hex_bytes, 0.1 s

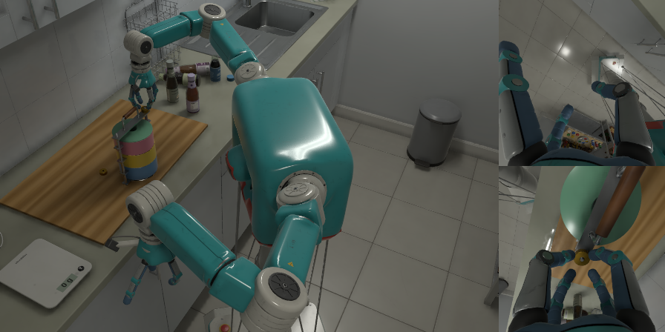R -331 924 1374, -2 100 -4, -68 1 73, 31, tips 0 -22 123, 22 0 123, 0 22 123, -22 0 123. L -169 867 641, 0 100 0, -80 0 60, 43, tips 0 28 123, 96 0 109, 0 -28 123, -96 0 108. Base. Camera 1167, 1 66 75, 100 -2 0

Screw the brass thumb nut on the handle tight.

80680180C7F77DC804C06800800800800800800800800800800800800800800800800800800A8B800800800800800800800800800800800800800800800
